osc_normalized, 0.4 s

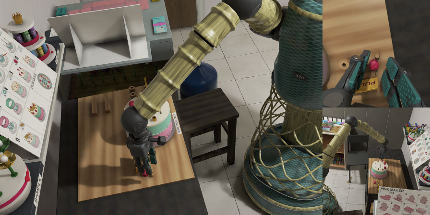R 841 -261 75, -2 3 -100, 94 34 -1, 35. Camera 1337 366 1104, -50 -52 -69, -64 76 -11

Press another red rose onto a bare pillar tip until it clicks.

[0.000, -0.004, -0.089, -0.040, -0.017, -0.009, 0.37]
